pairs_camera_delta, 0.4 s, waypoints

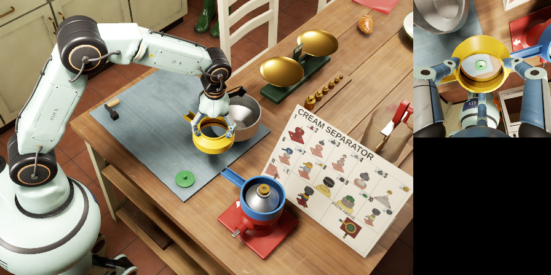R 23 -33 1363, 1 62 79, -8 78 -61, 87, tips 0 -52 146, 43 25 147, -45 26 147. Base. Camera 1303, 0 -62 -78

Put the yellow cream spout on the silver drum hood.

position x=+85 y=+72 z=-97 rotation rx=-0.3 ry=+0.2 rz=-0.1 grip=-15 thumb thumb_x=+0 thumb_y=+18 thumb_z=-2 index index_x=-21 index_y=-13 index_z=-4 middle middle_x=+23 middle_y=-15 middle_z=-5 | base forward=+0 left=+0 turn_left=+0.0
